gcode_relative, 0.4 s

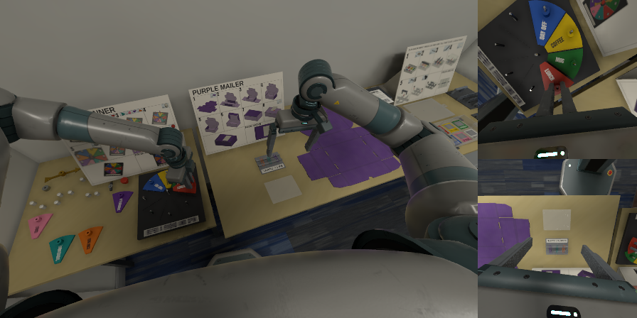R 462 -243 1019, 0 0 -100, 0 100 0, 128. L 475 129 859, 0 0 -100, 96 -28 0, 16. Base. Camera 126 -13 1519, 55 -9 -83, -17 -99 0

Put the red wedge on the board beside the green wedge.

T2 G91 G1 X0.1 Y-0.8 Z-16.8 A0.0 B0.0 C0.0 S0.0
